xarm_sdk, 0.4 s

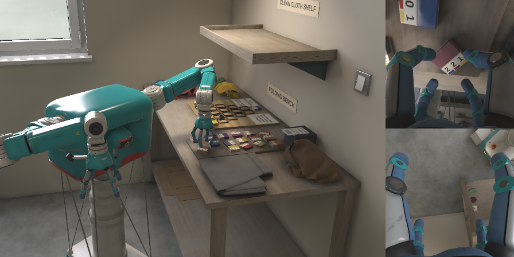R 418 -317 956, 0 1 -100, 0 100 1, 126, tips 0 -73 123, 72 0 123, 0 72 123, -72 0 123. L 317 339 861, 0 0 -100, 95 32 0, 54, tips 0 34 123, 33 0 123, 0 -34 123, -34 0 123. Base. Camera 1366 -1002 1623, -59 71 -38, 77 64 1
right.set_servo_cartesian([418.4, -317.5, 956.2, 179.4, 0.1, 180.0])
right.set_gripper_position(850)
right.move_thumb(0.0, -72.6, 123.2)
right.move_index(72.4, 0.0, 123.3)
right.move_middle(0.0, 72.4, 123.3)
right.move_ring(-72.4, 0.0, 123.3)
left.set_servo_cartesian([316.8, 338.8, 861.1, 179.7, 0.0, 108.5])
left.set_gripper_position(366)
left.move_thumb(0.0, 33.6, 123.0)
left.move_index(33.4, 0.0, 123.2)
left.move_middle(0.0, -34.1, 123.2)
left.move_ring(-34.0, 0.0, 123.1)
base.move(0.0, 0.0, 0.0)

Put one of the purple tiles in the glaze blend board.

right.set_servo_cartesian([418.5, -317.5, 956.2, 179.4, 0.1, 180.0])
left.set_servo_cartesian([315.9, 338.3, 836.5, 179.7, 0.0, 108.5])
left.set_gripper_position(334)
left.move_thumb(0.0, 29.6, 123.0)
left.move_index(29.4, 0.0, 123.2)
left.move_middle(0.0, -30.1, 123.2)
left.move_ring(-30.0, 0.0, 123.1)
